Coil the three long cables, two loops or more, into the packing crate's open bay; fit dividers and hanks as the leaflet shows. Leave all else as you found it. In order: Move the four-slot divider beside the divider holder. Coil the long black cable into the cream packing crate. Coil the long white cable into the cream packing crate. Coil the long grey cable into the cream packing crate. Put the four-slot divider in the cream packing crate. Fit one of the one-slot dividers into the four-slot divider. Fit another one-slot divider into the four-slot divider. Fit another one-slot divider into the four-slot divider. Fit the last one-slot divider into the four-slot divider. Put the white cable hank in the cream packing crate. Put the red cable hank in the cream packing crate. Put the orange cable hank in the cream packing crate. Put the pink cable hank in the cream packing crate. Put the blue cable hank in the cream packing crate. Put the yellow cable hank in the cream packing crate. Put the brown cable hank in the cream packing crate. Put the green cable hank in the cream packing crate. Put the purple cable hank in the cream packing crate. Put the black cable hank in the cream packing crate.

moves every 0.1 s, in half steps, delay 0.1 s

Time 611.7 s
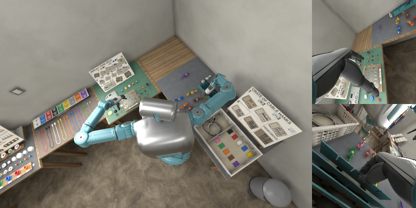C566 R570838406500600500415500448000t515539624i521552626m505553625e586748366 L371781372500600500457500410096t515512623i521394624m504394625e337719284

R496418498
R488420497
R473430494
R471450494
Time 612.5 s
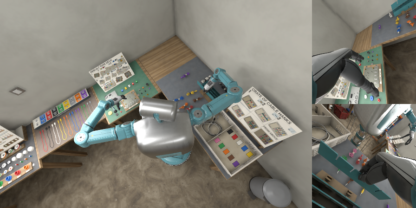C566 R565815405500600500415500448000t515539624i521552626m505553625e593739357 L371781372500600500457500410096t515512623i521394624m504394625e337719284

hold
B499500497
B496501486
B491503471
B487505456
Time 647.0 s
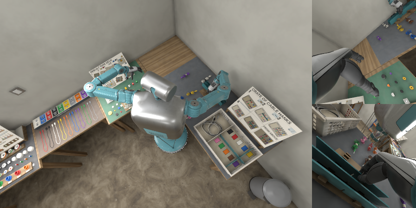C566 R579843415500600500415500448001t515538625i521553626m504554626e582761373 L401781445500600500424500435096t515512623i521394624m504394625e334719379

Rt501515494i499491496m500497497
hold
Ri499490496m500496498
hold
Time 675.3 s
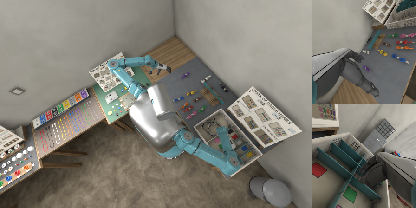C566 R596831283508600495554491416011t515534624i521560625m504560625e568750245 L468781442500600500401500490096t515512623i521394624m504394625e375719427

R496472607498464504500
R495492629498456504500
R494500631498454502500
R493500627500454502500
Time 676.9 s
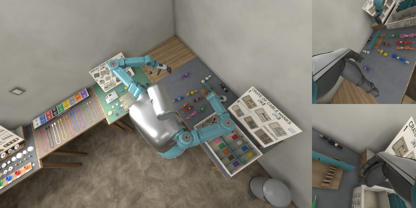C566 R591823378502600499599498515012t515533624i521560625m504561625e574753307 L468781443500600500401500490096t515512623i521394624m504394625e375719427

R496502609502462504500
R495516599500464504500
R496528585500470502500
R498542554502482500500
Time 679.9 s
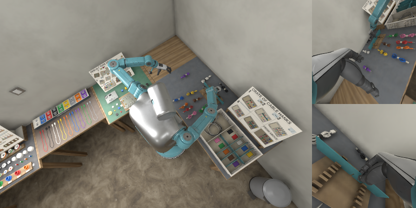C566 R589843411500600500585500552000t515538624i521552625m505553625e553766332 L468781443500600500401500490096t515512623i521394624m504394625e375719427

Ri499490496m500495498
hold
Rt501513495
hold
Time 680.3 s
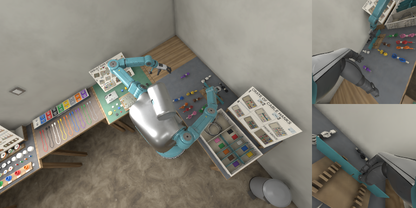C566 R589843411500600500585500552000t515539623i520552625m504553625e553766332 L468781443500600500401500490096t515512623i521394624m504394625e375719427

R500498500
R500484500e512484497
R500466500
R500446500
R500430498
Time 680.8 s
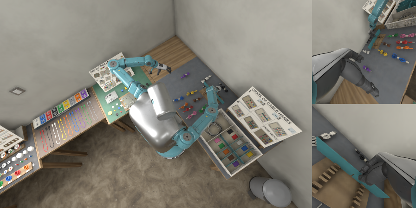C566 R589839411500600500585500552000t515539623i520552625m504552625e555763331 L468781443500600500401500490096t515512623i521394624m504394625e375719427

R500416494
R497414482500502502500
R492434444500516502500e550456446
R485456405502528502500e556466422
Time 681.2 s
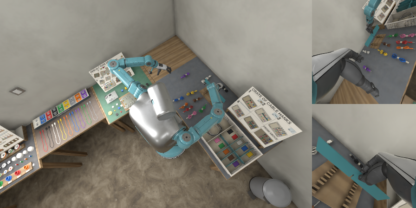C566 R588823409500600500586500552000t515539623i520552625m504552625e563755325 L468781443500600500401500490096t515512623i521394624m504394625e375719427

R483476381504534502500e551480408
R485486375502536504500
R489490374502536504500
R491494376502536504500
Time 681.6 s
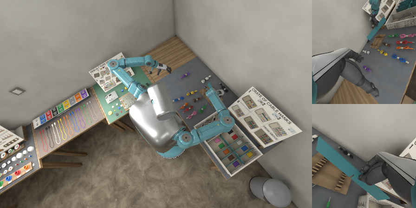C566 R585816387499600503595500531000t515539623i520552625m504552625e574749307 L468781442500600500401500490096t515512623i521394624m504394625e375719427

R495496378502536504500e518496412
R497498378502538504500e512496415
R499500380500542502500e506498421
R499502382498548502500e501500430
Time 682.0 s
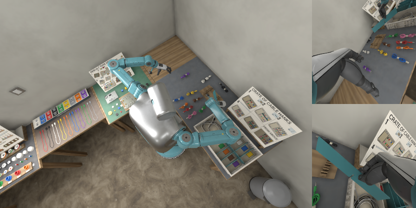C566 R584814361499600507600501505000t515539623i520552625m504552625e579749288 L468781443500600500401500490096t515512623i521394624m504394625e375719427

R501502384496554500500
R503502383496556500500
R506504385496556500500
R510506387498556500500
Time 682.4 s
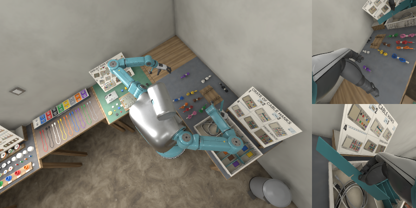C566 R584814336501600506595501469000t515539623i520552625m504552625e578749273 L468781443500600500401500490096t515512623i521394624m504394625e375719427

R510508389498556500500
R510506391498554500500e483488435
R512506393496552500500
R513508399498550500500
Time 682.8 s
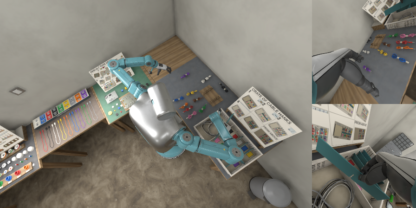C566 R587815313503600505575501434000t515539623i520552625m504552625e575749258 L468781442500600500401500490096t515512623i521394624m504394625e375719427

R510518419498538500500
R508524445498522500500
R504518474498510500500
R501506492
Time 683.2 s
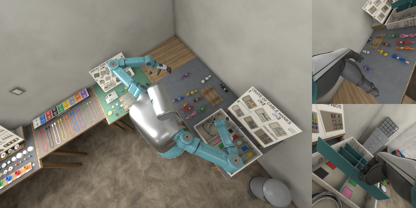C566 R589818296504600503555500416000t515539623i520552625m504552625e571747248 L468781442500600500401500490096t515512623i521394624m504394625e375719426

hold
hold
R500500500493498492500
R500500500487496485500t500513496i500490496
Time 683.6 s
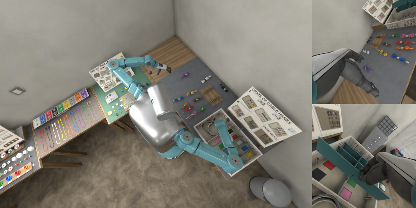C566 R589819294504600502553500415000t515539623i520552625m504552625e571747247 L468781443500600500401500490096t515512623i521394624m504394625e375719426

R500502502489496489500
R500506502
R500512498498500498500
R498514498
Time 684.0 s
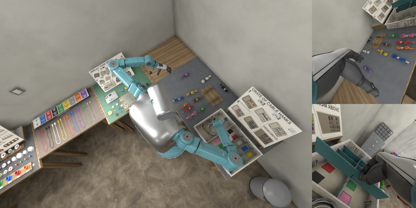C566 R590820294511599496554491417000t515539624i521552625m504553625e572749250 L468781443500600500401500490096t515512623i521394624m504394625e375719427

R500514500
R500512500
R498508498
R494504498
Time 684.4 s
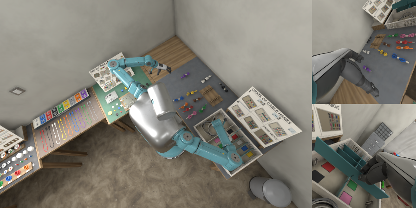C566 R590823294512599495554490417000t515539624i521552625m504553625e572751251 L468781443500600500401500490096t515512623i521394624m504394625e375719427

R496502498
R498502498500500502500
R500506500
R502510502498500504500
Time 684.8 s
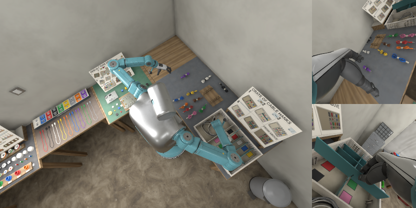C566 R589824293511599495554490417000t515539624i521552625m504553625e572751251 L468781443500600500401500490096t515512623i521394624m504394625e375719426

R502514502
R502514502498500504500
R502514502498500504500
R502514502498500502500
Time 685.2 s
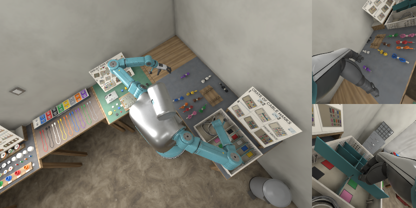C566 R589826294509599494554491417000t515539624i521552625m504553625e572752252 L468781443500600500401500490096t515512623i521394624m504394625e375719427

hold
R500504500
hold
R500500500
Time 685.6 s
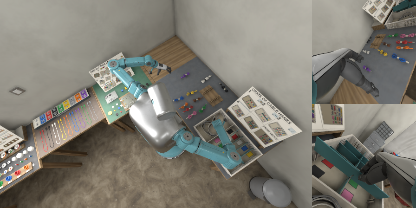C566 R589828294508599493555490417000t515539624i521552625m504553625e572753253 L468781443500600500401500490096t515512623i521394624m504394625e375719427

hold
R500500500498504502500
R500502500498508502500
R500510500
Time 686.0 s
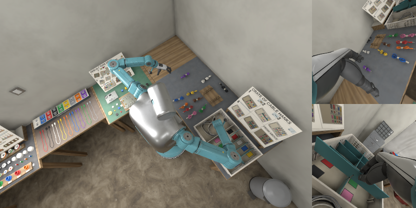C566 R589829294507600493553490416000t515539624i521552625m504553625e572753254 L468781443500600500401500490096t515512623i521394624m504394625e375719427

R500518500
R500522500e503502508
R500522500
R500526500
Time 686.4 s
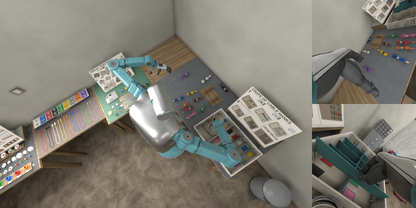C566 R589832294506600492552490415000t515539624i521552625m504553625e573754255 L468781443500600500401500490096t515512623i521394624m504394625e375719426

R498534500
R500534500
R500534500
R500530500
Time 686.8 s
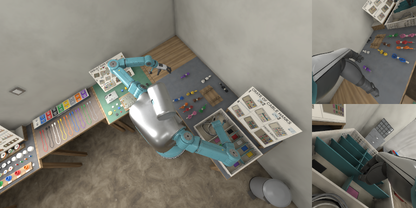C566 R589839294506600492552490415000t515539624i521552625m504553625e573757258 L468781443500600500401500490096t515512623i521394624m504394625e375719427

R500524500
R500514500
hold
hold
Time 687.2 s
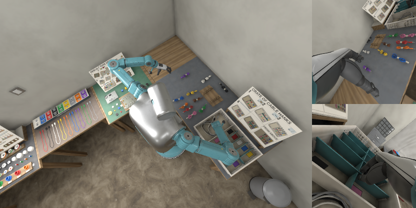C566 R589844294506599492552490415000t515539624i521552625m504553625e572760259 L468781443500600500401500490096t515512623i521394624m504394625e375719427

Rt501510496i500493497m500496498
Rt500503499i500498499m500499499
Rt500499500i500501500m500501500
Rt500499500i499501500m500501500
Rt500498500i500502500m500502500
Rt500498500i500502500m500503500
R500494500t500495500i500506500m500507500
R500488500t500495500i500506500
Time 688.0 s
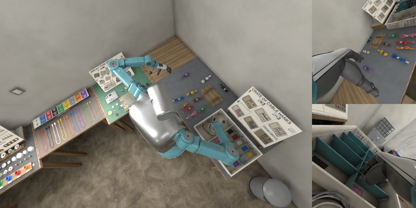C566 R589844294506600492552490415004t515536624i521555625m504556625e572760259 L468781443500600500401500490096t515512623i521394624m504394625e375719427

R502476500t500497500
R502462500m500501500
R500444500
R498430502e503468484
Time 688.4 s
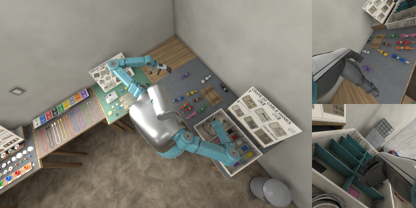C566 R589839294507600493552490415013t515532624i521560625m504561625e572757257 L468781443500600500401500490096t515512623i521394624m504394625e375719427

R494420506e505462486
R491418511
R487430515
R485446517
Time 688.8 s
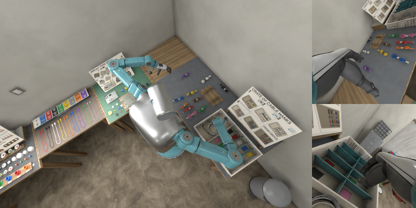C566 R588820296507600493552490415014t515532624i521561625m504561625e573750254 L468781443500600500401500490096t515512623i521394624m504394625e375719427

R491470513
R496490506
hold
R500500500
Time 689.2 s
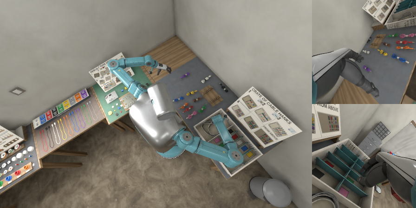C566 R586815298507599492552490415014t515532624i521561625m504561625e574749255 L468781443500600500401500490096t515512623i521394624m504394625e375719427

hold
Rt500496502i500507502m500497497
Rt500482503i498521503m501486485
Rt500470502i496534501m502481466
Rt501465498i495535496m502487458
Rt501471496i496524495m501496469
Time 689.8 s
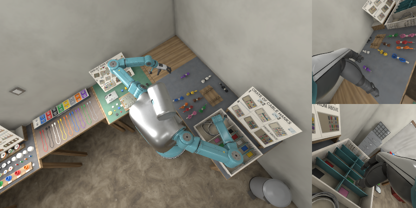C566 R586815298506600492552490415033t515516627i519582629m505546608e574749255 L468781443500600500401500490096t515512623i521394624m504394625e375719427

hold
Rm500500495
Rm500501496
hold
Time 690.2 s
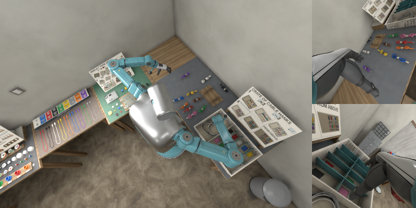C566 R586815298506600492552490415069t516488623i516603625m506542577e574749255 L468781443500600500401500490096t515512623i521394624m504394625e375719427

hold
B501501503
B502501511
B504502521
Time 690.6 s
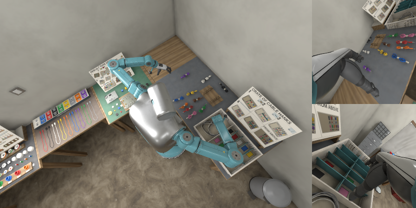C566 R586815298506600492552490415071t516488623i516603625m506543574e574749255 L467781443500600500401500489096t515512623i521394624m504394625e374719426

B506503530
B507504538
B509504547
B510505555
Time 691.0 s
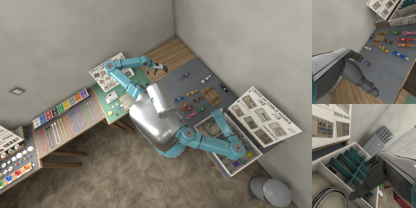C566 R588815309507600493558490419071t516488623i516603625m506543574e580749268 L460781445500600500402500482096t515512623i521394624m504394625e366719421

B512506562
B513506567
B513507572
B514507575
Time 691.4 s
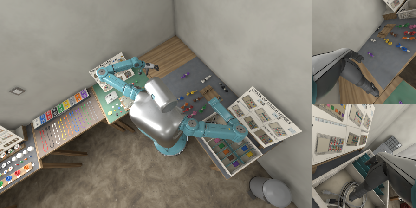C566 R590815342508600494573490432071t516488623i516603625m506543574e590749297 L437781449500600500407500463096t515512623i521394624m504394625e351719408

B515508578
B515508579
B514508579
B514508578
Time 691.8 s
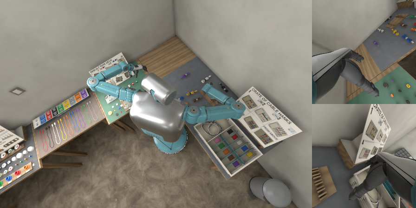C566 R585815375509600496585490449071t516488623i516603625m506543574e594749336 L413781448500600500417500444096t515512623i521394624m504394625e336719388

B514507576
B514507573
B513506568
B512506562
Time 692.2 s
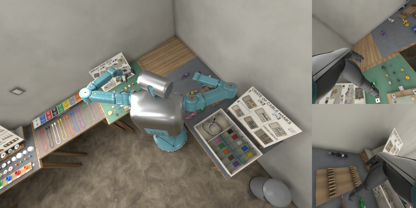C566 R569815414510600499596490473071t516488623i516603625m506543574e589749375 L383781440500600500434501425096t515512623i521394624m504394625e326719364

B510505556
B509505548
B508504540
B506503531
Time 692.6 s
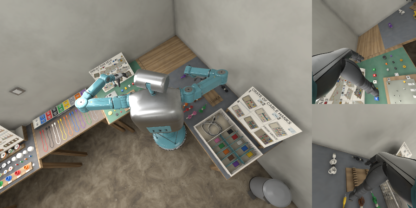C566 R552815437510599500599490490071t516488623i516603625m506543574e579749402 L365781430500600500449500414096t515512623i521394624m504394625e322719346

B504502522
B502501513
hold
hold
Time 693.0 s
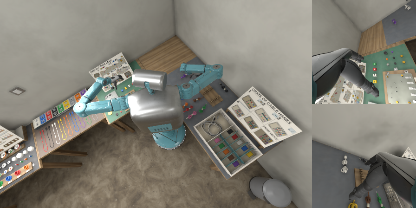C566 R544815446510599501599490497071t516488623i516603625m506543574e574749413 L358781425500600500455500411096t515512623i521394624m504394625e322719338

hold
hold
hold
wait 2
R502500502500502502500t500504501i500498500
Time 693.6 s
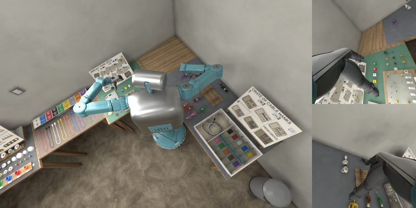C566 R545815446510600501599490498071t516488623i516603625m506543574e574749413 L359781425500600500455500411096t515512623i521394624m504394625e322719338

R515504507500512506500t500510502i500493501
R529510516501524512500t500515501i500488500
R546518521501538520500t499513500
R556522524504548526500t500510499
